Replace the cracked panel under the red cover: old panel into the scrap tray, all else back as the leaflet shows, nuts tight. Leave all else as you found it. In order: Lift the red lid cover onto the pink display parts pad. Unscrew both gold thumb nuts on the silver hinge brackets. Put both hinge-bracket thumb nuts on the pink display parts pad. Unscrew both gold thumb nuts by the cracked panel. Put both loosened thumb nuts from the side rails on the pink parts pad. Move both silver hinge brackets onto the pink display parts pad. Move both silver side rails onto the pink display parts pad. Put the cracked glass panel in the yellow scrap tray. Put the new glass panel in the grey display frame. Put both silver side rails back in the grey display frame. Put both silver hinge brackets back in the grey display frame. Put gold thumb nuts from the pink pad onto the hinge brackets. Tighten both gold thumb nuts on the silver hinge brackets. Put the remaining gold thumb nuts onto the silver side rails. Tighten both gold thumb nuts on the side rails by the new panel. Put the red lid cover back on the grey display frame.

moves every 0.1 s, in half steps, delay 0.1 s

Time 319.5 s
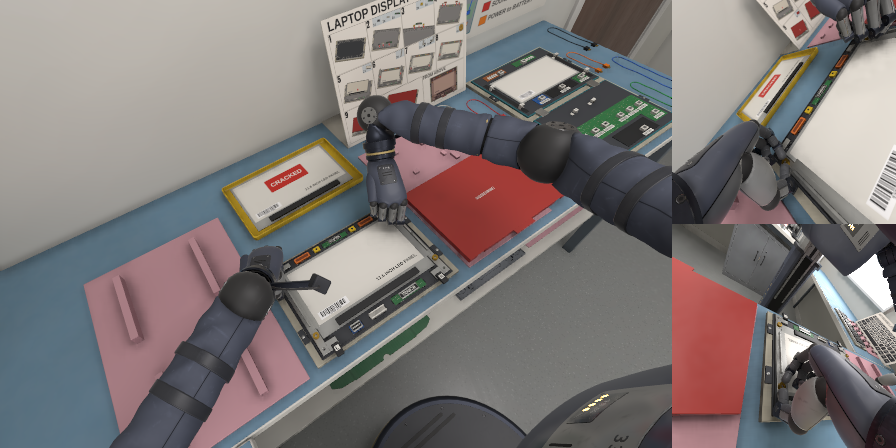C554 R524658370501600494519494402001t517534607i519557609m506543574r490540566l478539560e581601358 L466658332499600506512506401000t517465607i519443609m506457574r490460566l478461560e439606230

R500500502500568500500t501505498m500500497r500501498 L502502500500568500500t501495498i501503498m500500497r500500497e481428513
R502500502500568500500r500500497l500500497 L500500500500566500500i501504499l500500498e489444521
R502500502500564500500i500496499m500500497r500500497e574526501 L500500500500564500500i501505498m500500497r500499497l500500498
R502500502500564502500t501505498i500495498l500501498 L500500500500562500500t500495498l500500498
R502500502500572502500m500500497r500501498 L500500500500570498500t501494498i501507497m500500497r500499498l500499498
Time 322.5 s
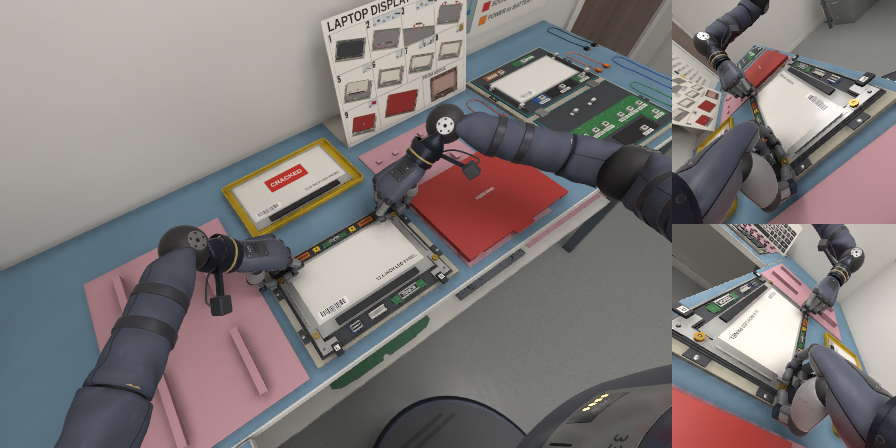C554 R524658370495600496419494441006t518532607i519561608m506544569r490541561l479540555e618613357 L466658332505600502415505447005t519468607i518439608m506457568r490458559l478459553e441598246

R500498498500422500500r500500503l500500502 L500498500502420500500r500502503l500500503
R500500500500432500500m500500502l500500502 L502498498502432498500t499500500r500500502l500500503
R498500500500438500500r500500502l500499502 L502498498502440500500m500500502r500500502
R498502498500440498500m500500501 L502500498502442500500l501500502e497502480
R500502498502438498500r500499501 L504502500502438500500r500500502l501500501e505540478
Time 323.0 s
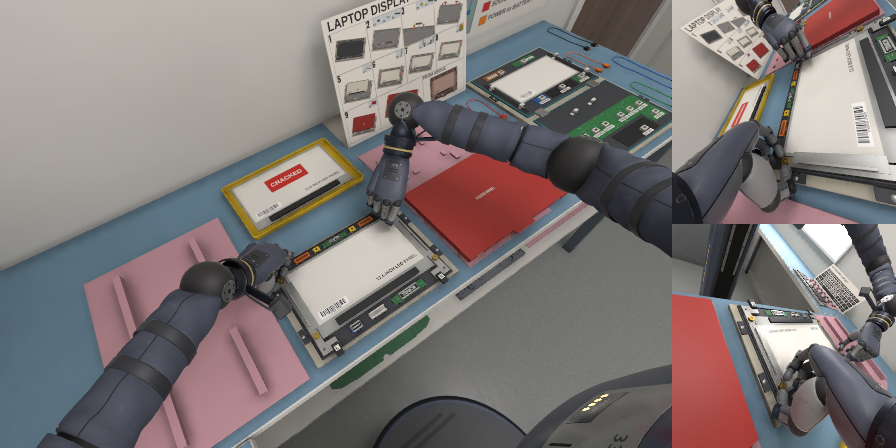C554 R524657370498600493474493404005t518532607i518561608m506544573r490541565l478539559e596609358 L466658332501600505467505406005t518468606i518438608m506457573r490460564l478461558e435590234

R500500498502434500500r500499501l501500501 L502504498500432500500l501500501e513568483
R500500498500434500500e436470491 L498500500502432500500r500499502e522578491
R500500500500456498500 L498500502502454500500
L500500502
hold
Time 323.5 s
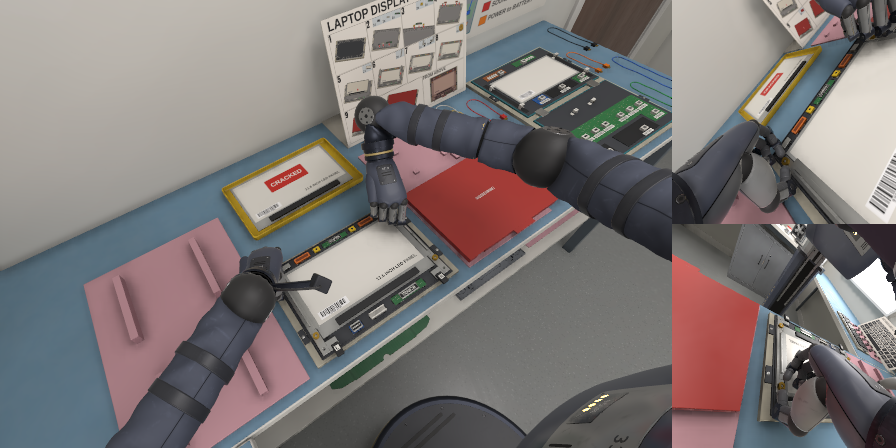C554 R524658370502600494524493403005t518532607i518561608m506544574r490540566l479539560e580603357 L466658331500600507517507402005t517468607i518438608m506457574r491460566l479461559e438603230

L502500500
Rt500503500i500497500 Lt501496500i500504500
R500500498500502500500t500505500i500495500 Lt501495500i501506500
R500500498500504500500e508494504 L500500500500502500500
R502500500500504500500t500501500i501495500e508492506 L500500502500504500500t500499500i500501500
